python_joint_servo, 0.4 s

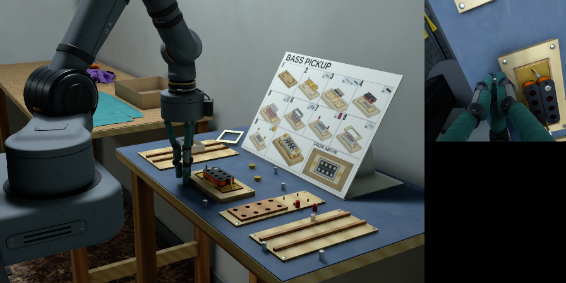R joints -68 49 27 123 -9 35 75, 412 244 28, 0 0 -100, 91 42 0, 8. Torso joints 732. Base. Camera -104 -839 493, 46 83 -31, 88 -48 -1
arm.servo_j([-1.188, 0.863, 0.479, 2.140, -0.159, 0.610, 1.314])
arm.gripper.move(0.008)
torso.move(0.732)
base.move(0.000, 0.000, 0.000)

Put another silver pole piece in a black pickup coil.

arm.servo_j([-1.186, 0.859, 0.464, 2.140, -0.164, 0.627, 1.311])
arm.gripper.move(0.000)
